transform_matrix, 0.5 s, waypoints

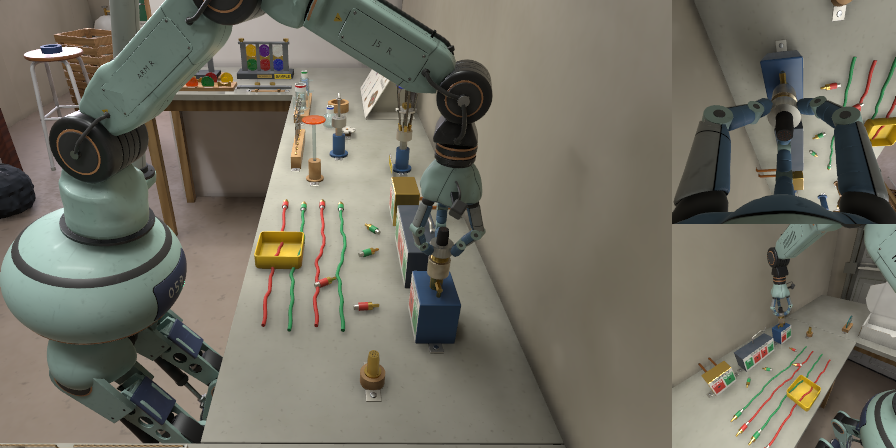R 563 -70 180, 0 0 -100, -87 49 0, 31, tips 0 -23 145, 20 13 146, -20 12 145. Camera 459 -748 618, -9 85 -52, 99 11 0
matrix: -0.494 -0.870 -0.003 0.563 -0.870 0.494 0.004 -0.070 -0.001 0.005 -1.000 0.180; gripper: 0.031; thumb: 0.000 -0.023 0.145; index: 0.020 0.013 0.146; middle: -0.020 0.012 0.145

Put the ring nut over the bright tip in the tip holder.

matrix: -0.332 -0.943 -0.004 0.563 -0.943 0.332 0.003 -0.070 -0.001 0.004 -1.000 0.184; gripper: 0.017; thumb: 0.000 -0.011 0.140; index: 0.004 -0.001 0.136; middle: -0.005 0.004 0.138
